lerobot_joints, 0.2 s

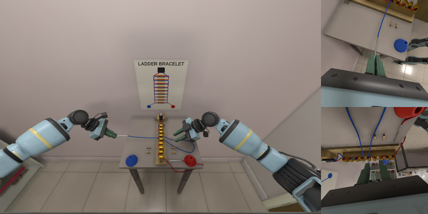R joints 60 36 -54 92 89 -66 118, 484 -88 110, 0 71 -71, -99 -12 -12, 26. L joints 62 53 -56 86 96 -67 -64, 510 271 88, 10 -56 -82, -99 -12 -4, 3. Torso joints 488. Base. Head 0 40. Camera 137 0 620, 77 0 -64, 0 -100 0
{"right_j1.pos": 59.8, "right_j2.pos": 35.8, "right_j3.pos": -54.0, "right_j4.pos": 92.4, "right_j5.pos": 89.4, "right_j6.pos": -65.9, "right_j7.pos": 117.7, "right_grip.pos": 24, "left_j1.pos": 62.2, "left_j2.pos": 52.5, "left_j3.pos": -56.4, "left_j4.pos": 86.0, "left_j5.pos": 95.7, "left_j6.pos": -66.8, "left_j7.pos": -64.2, "left_grip.pos": 3, "t1.pos": 487.6, "forward.pos": 0.0, "left.pos": 0.0, "turn_left.pos": 0.0, "pan.pos": 0.0, "tilt.pos": 40.0}

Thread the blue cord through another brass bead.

{"right_j1.pos": 59.7, "right_j2.pos": 35.6, "right_j3.pos": -54.1, "right_j4.pos": 92.0, "right_j5.pos": 89.5, "right_j6.pos": -65.9, "right_j7.pos": 117.5, "right_grip.pos": 24, "left_j1.pos": 62.2, "left_j2.pos": 57.7, "left_j3.pos": -54.7, "left_j4.pos": 84.7, "left_j5.pos": 96.3, "left_j6.pos": -68.8, "left_j7.pos": -66.6, "left_grip.pos": 0, "t1.pos": 488.4, "forward.pos": 0.0, "left.pos": 0.0, "turn_left.pos": 0.0, "pan.pos": 0.0, "tilt.pos": 40.1}
